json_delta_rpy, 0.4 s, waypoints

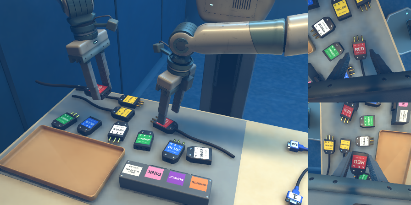R 627 -251 140, 0 16 -99, 100 1 0, 50. L 552 -64 59, -3 -15 -99, -98 22 0, 64. Base. Camera 1201 186 588, -74 -34 -57, -42 91 0

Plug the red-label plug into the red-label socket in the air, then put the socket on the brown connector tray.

{"right": {"position": {"x": 0.0, "y": 0.0, "z": 0.3}, "rotation": {"roll": -0.1, "pitch": 0.0, "yaw": 0.0}, "grip": 0.31}, "left": {"position": {"x": -0.8, "y": 0.7, "z": -42.4}, "rotation": {"roll": 0.1, "pitch": 0.1, "yaw": -0.5}}}
